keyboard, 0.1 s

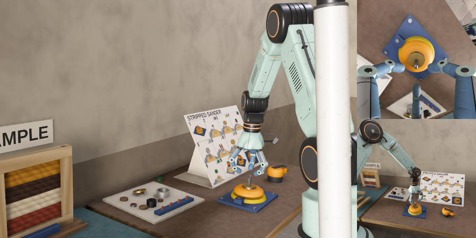R 260 413 1252, -1 100 1, -39 1 -92, 52, tips 0 -35 135, 29 16 135, -29 17 135. Base. Camera 1365, 1 18 98, 100 -3 0

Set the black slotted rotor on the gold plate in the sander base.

> a24 f2 s8 e2
